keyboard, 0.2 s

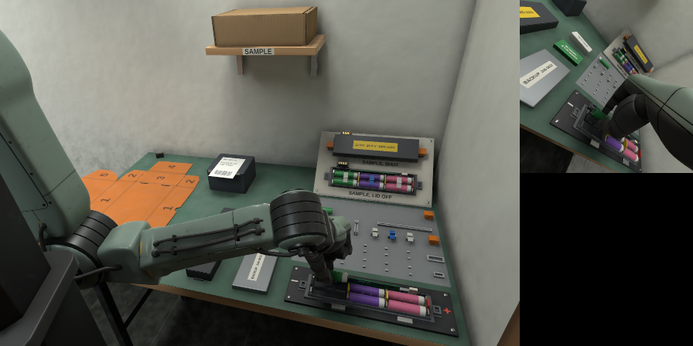R 105 518 473, 21 98 -4, 33 -4 94, 4, tips 19 40 148, 21 71 150, 8 54 76, -13 52 67. Base. Camera 578, -3 51 86, 100 6 0

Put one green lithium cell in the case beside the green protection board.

> f5 x4
